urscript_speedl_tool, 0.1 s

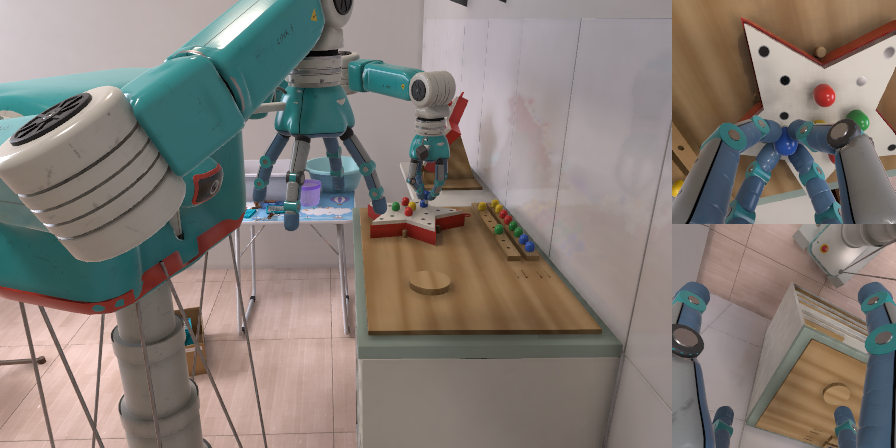R -24 189 579, 0 100 0, 33 0 94, 126, tips 0 -73 123, 72 0 123, 0 72 123, -72 0 123. L 186 345 1078, 0 100 0, -90 0 -44, 12, tips 0 14 123, 12 0 123, 0 -12 123, -14 0 122. Base. Camera 436, -1 36 93, 100 2 0

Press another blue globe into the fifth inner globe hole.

speedl(in_tool([0.000, 0.000, 0.000, 0.00, 0.00, 0.00]), a=5) # right
rq_move(0) # right
set_thumb([0.000, 0.000, 0.000]) # right
set_index([0.000, 0.000, 0.000]) # right
set_middle([0.000, 0.000, 0.000]) # right
set_ring([0.000, 0.000, 0.000]) # right
speedl(in_tool([0.002, -0.005, 0.054, 0.00, 0.00, 0.00]), a=5) # left
rq_move(255) # left
set_thumb([0.000, 0.000, 0.000]) # left
set_index([0.000, 0.000, 0.000]) # left
set_middle([0.000, 0.000, 0.000]) # left
set_ring([0.000, 0.000, 0.000]) # left
set_base([0.000, 0.000, 0.00])
